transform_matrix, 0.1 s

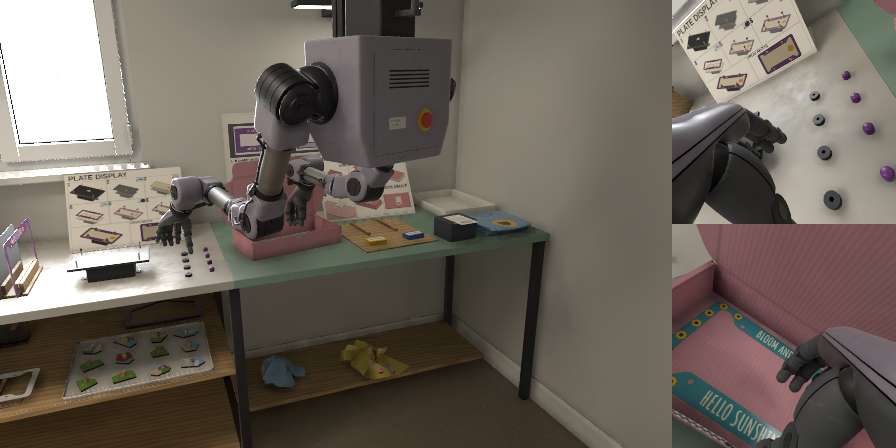R 619 -203 97, -19 13 -97, 97 -15 -21, 57, tips 15 11 124, 24 83 125, 5 83 125, -14 87 122, -35 82 110. L 631 229 108, 0 0 -100, -100 0 0, 96, tips 15 12 123, 26 -105 124, 5 -106 125, -16 -106 122, -40 -102 103. Base. Camera -808 822 610, 73 -62 -29, -65 -76 -2
right matrix: 0.174 0.966 -0.193 0.619 0.980 -0.151 0.127 -0.203 0.093 -0.212 -0.973 0.097; gripper: 0.057; thumb: 0.015 0.011 0.124; index: 0.024 0.083 0.125; middle: 0.005 0.083 0.125; ring: -0.014 0.087 0.122; little: -0.035 0.082 0.110
left matrix: 0.000 -1.000 -0.001 0.631 -1.000 0.000 -0.001 0.229 0.001 0.001 -1.000 0.108; gripper: 0.096; thumb: 0.015 0.012 0.123; index: 0.026 -0.105 0.124; middle: 0.005 -0.106 0.125; ring: -0.016 -0.106 0.122; little: -0.040 -0.102 0.103
base: 0.000 0.000 0.000

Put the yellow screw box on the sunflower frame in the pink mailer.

right matrix: 0.210 0.971 -0.117 0.592 0.974 -0.198 0.107 -0.239 0.081 -0.136 -0.987 0.111; gripper: 0.066; thumb: 0.015 0.007 0.124; index: 0.024 0.087 0.125; middle: 0.005 0.087 0.125; ring: -0.015 0.090 0.122; little: -0.037 0.087 0.110
left matrix: 0.000 -1.000 0.000 0.631 -1.000 0.000 0.000 0.228 0.000 0.000 -1.000 0.108
